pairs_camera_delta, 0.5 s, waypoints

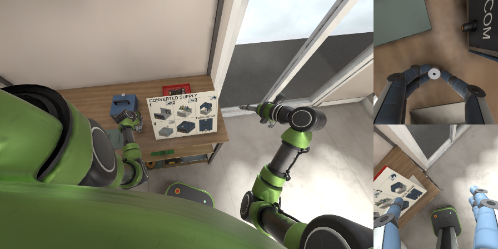R 315 -40 678, 9 4 100, 86 50 -10, 126, tips 0 -75 146, 12 74 147, -12 74 147. L -325 15 1051, -1 49 87, 21 -85 48, 21, tips 0 19 145, 12 -19 146, -12 -19 146. Base. Camera 1824, 0 -46 -89

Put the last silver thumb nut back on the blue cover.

R: position x=+0 y=+0 z=+0 index index_x=+0 index_y=+0 index_z=+0 middle middle_x=+0 middle_y=+0 middle_z=+0 | L: position x=+0 y=+3 z=+5 rotation rx=+0.1 ry=-0.1 rz=+0.0 grip=-21 thumb thumb_x=+0 thumb_y=-12 thumb_z=-4 index index_x=+0 index_y=+10 index_z=-3 middle middle_x=+0 middle_y=+10 middle_z=-3 | base forward=+0 left=+0 turn_left=+0.0
